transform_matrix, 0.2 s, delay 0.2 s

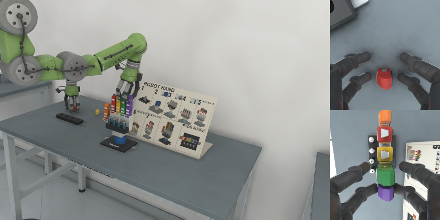R 544 -113 1004, -6 16 -98, 91 42 1, 42, tips 19 -29 146, 18 29 147, -18 18 143, -18 -18 143. L 485 396 778, 0 0 -100, 3 100 0, 42, tips 18 29 146, 18 -29 146, -18 -28 147, -18 29 147. Base. Camera -135 -1208 1442, 60 72 -35, 79 -61 9
right matrix: -0.418 0.906 -0.064 0.544 0.892 0.422 0.160 -0.113 0.172 0.010 -0.985 1.004; gripper: 0.042; thumb: 0.019 -0.029 0.146; index: 0.018 0.029 0.147; middle: -0.018 0.018 0.143; ring: -0.018 -0.018 0.143
left matrix: -0.999 0.033 -0.001 0.485 0.033 0.999 -0.001 0.396 0.001 -0.001 -1.000 0.778; gripper: 0.042; thumb: 0.018 0.029 0.146; index: 0.018 -0.029 0.146; middle: -0.018 -0.028 0.147; ring: -0.018 0.029 0.147
base: 0.000 0.000 0.000

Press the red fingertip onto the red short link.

right matrix: -0.416 0.906 -0.073 0.544 0.891 0.422 0.166 -0.113 0.181 0.004 -0.983 1.004; thumb: 0.019 -0.028 0.146; middle: -0.018 -0.002 0.135; ring: -0.018 0.002 0.136
left matrix: -0.999 0.033 -0.002 0.486 0.033 0.999 -0.001 0.396 0.002 -0.001 -1.000 0.778; middle: -0.018 -0.029 0.147
